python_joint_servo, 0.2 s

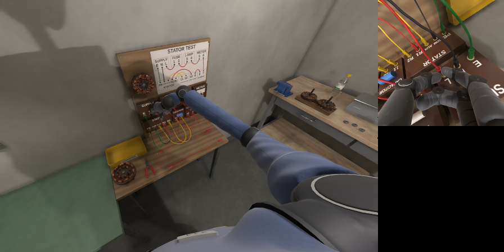R joints 45 29 -42 100 -61 -54 43, 933 -80 288, 66 22 -72, 21 86 46, 0, tips 0 -10 173, 15 9 174, -15 -25 120. Torso joints 933. Base. Head -20 45. Camera 134 -34 930, 66 -23 -72, -34 -94 0
arm.servo_j([0.782, 0.508, -0.741, 1.742, -1.058, -0.939, 0.751])
arm.gripper.move(0.000)
arm.move_thumb(0.000, -0.010, 0.173)
arm.move_index(0.015, 0.009, 0.174)
arm.move_middle(-0.015, -0.025, 0.120)
torso.move(0.933)
base.move(0.000, 0.000, 0.000)
head.move(-0.342, 0.792)

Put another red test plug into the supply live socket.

arm.servo_j([0.785, 0.505, -0.743, 1.734, -1.047, -0.938, 0.742])
arm.move_thumb(0.000, 0.008, 0.161)
arm.move_index(0.015, -0.010, 0.164)
